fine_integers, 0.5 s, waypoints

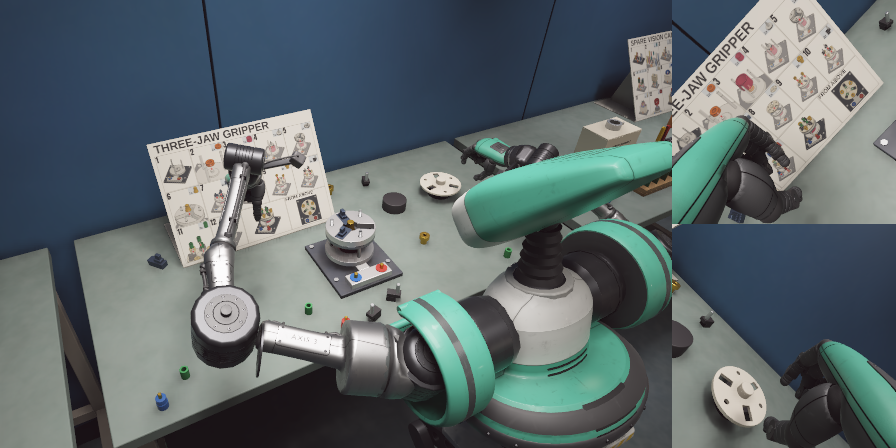R 576 -318 132, 50 -4 -86, 85 18 49, 25, tips 15 19 124, 15 74 125, 6 44 74, -10 40 67, -22 39 60. L 604 284 174, 0 -2 -100, -97 25 0, 14, tips 15 -26 125, 15 -67 126, 7 -44 74, -10 -40 66, -22 -39 59. Base. Camera -258 560 840, 69 -38 -62, -47 -88 2
57586,-31785,13150,17250,20515,4230,2457,1518,1938,12442,1525,7434,12544,624,4354,7432,-995,4024,6659,-2155,3885,5987,60396,28415,17356,19172,-24739,174,1429,1509,-2607,12462,1526,-6690,12581,654,-4383,7428,-995,-3988,6588,-2151,-3894,5940,0,0,0

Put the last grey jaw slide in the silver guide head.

65958,-29976,10236,20062,23846,345,2484,1528,1953,12409,1508,7453,12545,619,4343,7433,-999,4029,6681,-2093,3885,5973,65775,38819,15950,24308,-19881,133,1388,1519,-2590,12463,1518,-6676,12576,649,-4352,7406,-996,-3991,6606,-2130,-3895,5942,3,-3,0
